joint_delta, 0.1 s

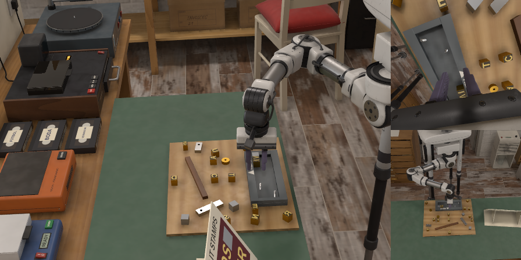R joints 81 93 -85 132 -84 92 -19, 586 -93 73, 0 -1 -100, 94 -33 0, 31. Torso joints 627. Base. Camera 1080 1266 1150, -19 -81 -55, -96 26 -5

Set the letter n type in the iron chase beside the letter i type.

R390513492478505488642501 B500500500
